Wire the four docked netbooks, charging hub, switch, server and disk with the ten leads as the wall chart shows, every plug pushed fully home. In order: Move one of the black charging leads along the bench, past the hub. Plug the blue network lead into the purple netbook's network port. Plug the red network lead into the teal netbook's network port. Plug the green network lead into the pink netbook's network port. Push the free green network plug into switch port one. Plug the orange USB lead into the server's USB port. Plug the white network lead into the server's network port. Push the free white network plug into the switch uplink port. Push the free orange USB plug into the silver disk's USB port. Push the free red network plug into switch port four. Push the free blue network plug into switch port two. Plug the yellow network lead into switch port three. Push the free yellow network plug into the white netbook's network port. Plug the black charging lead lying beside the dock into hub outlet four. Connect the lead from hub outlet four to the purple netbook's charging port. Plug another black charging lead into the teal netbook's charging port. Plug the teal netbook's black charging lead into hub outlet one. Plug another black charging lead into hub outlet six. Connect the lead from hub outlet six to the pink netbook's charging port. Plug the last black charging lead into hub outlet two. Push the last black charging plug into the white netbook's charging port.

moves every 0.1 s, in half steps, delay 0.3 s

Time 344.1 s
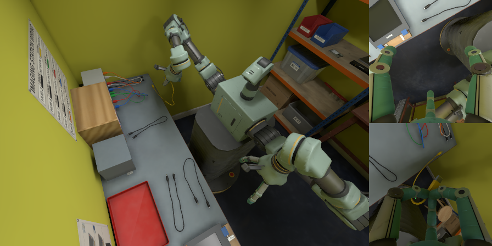C556 R497667434477587543556476580001t500489632i506501630m495507633e501616479 L580650292500600500452500587142t500582647i571459647m429459647e634627267

R524432412496428496500
R523430409496428498500
R521430409498430498500
R518430411498436498500
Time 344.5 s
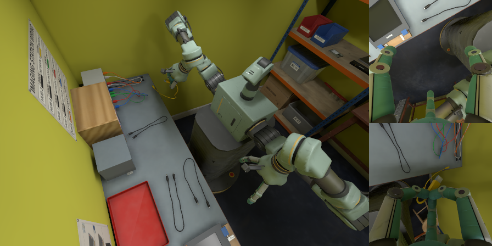C556 R500658421464588532524476594001t500489632i506501630m495507633e504608471 L580650292500600500452500587142t500582647i571459647m429459647e634627267

R518434415498442498500e509476453
R516440423498450498500e505482454
R515446431498458498500
R512454443498466500500
